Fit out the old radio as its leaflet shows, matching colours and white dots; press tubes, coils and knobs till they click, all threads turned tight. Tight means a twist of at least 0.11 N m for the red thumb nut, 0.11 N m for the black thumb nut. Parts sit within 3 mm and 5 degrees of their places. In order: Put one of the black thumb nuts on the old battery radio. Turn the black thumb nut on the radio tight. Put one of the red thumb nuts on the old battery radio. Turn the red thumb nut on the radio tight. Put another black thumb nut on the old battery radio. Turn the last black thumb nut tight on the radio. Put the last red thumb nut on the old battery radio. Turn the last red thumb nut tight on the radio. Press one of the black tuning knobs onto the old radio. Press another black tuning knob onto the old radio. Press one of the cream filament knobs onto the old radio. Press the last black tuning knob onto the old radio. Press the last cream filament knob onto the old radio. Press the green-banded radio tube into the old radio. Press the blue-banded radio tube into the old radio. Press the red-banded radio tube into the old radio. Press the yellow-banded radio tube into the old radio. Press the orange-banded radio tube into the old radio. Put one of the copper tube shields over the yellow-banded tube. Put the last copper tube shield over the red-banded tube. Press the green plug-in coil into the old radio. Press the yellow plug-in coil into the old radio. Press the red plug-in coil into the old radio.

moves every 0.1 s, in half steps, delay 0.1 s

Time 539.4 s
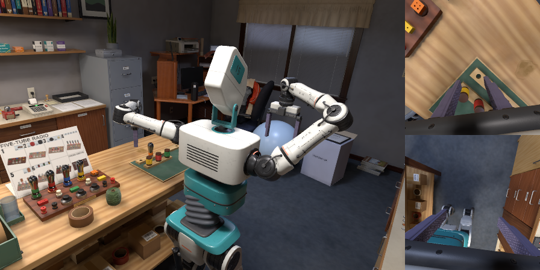C522 R601623551500600500576500435128e627570482 L403684650500600500480500598057e405609575

B516500500
B531500500
B544500500
B550500500
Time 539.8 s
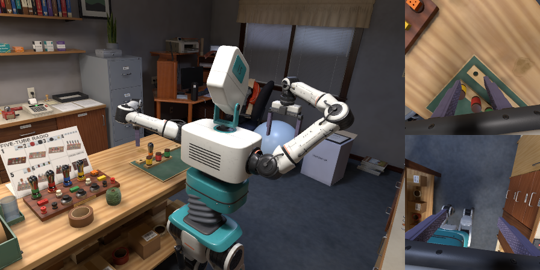C522 R605623555500600501576500435128e631570487 L406684655501600500480500598057e409609580

B548500500
B539500500
B524500499
hold
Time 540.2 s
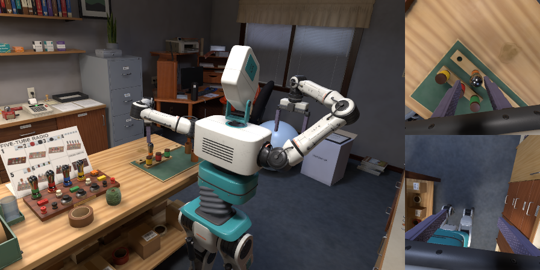C522 R619623572500600500576500435128e644570503 L421684671500600500480500598057e423609596

hold
hold
hold
hold
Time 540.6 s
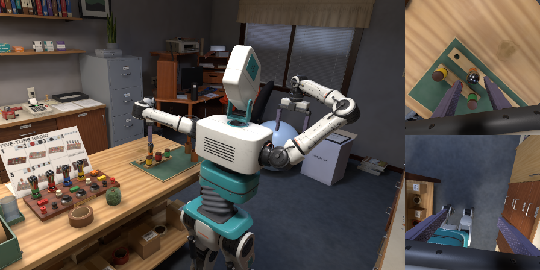C522 R620623573500600500576500435128e645570504 L421684672500600500480500598057e424609598

hold
hold
L502520502
L502542504
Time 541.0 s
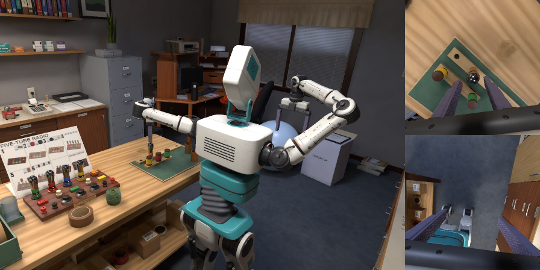C522 R620623573500600500576500435128e645570504 L422684672500600500481500598057e424609598

L502554502
L500558500
L500558500
L500556500
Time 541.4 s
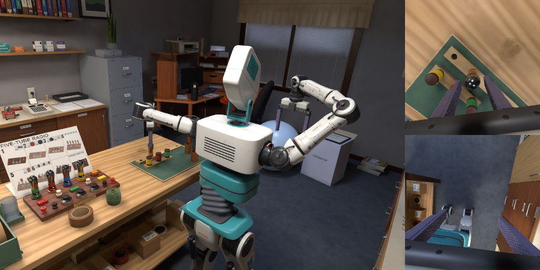C522 R620623573500600500576500435128e645570504 L422695673500600500481500598057e424611600

L500550500
L500538500e501512506
L500520500e498512502
L500506500
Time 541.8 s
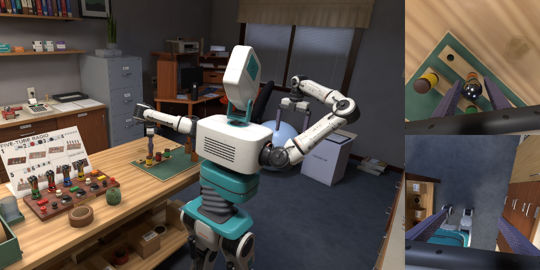C522 R620623573500600500576500435128e645570504 L422706673501600500480500598057e424614602

hold
hold
L500500500500500500460
L500500500500500500460
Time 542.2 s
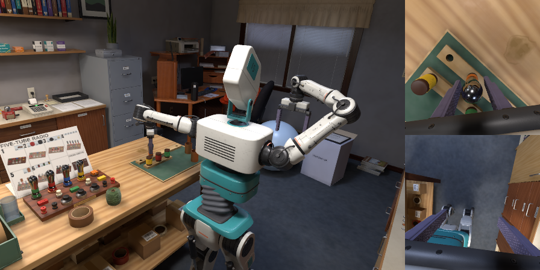C522 R620623573500600500576500435128e645570504 L422707673500600500480500598057e424614602

L500500500500500500460
hold
L500500500500500500460
hold
L500496500
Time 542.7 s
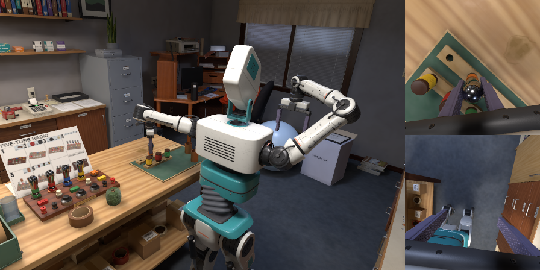C522 R620623573500600500576500435128e645570504 L422707673500600500480500598040e424614602

L500478500
L498458496
L482450484
L463452467
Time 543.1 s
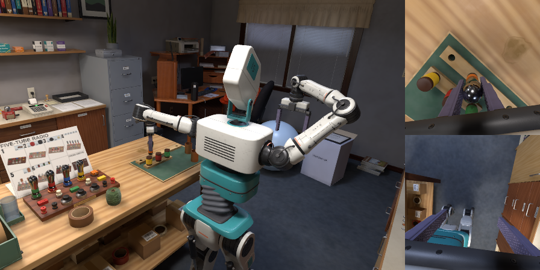C522 R620623573500600500576500435128e645570504 L421701672500600500481500598040e424613601

L443466449500500500500
L428482436e493494442
L421488429e495498440
L421490429e497496448
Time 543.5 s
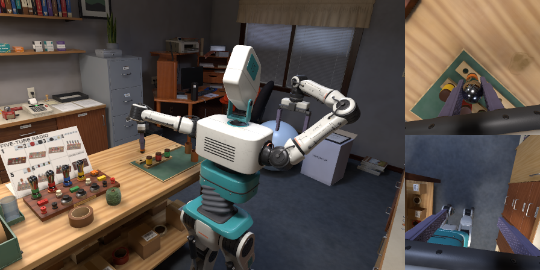C522 R620623573500600500576500435128e645570504 L408694660500600501481500598040e422610590

L421490429e498498456
L419490429e500502458
L419488429e501502464
L421488429e501506468
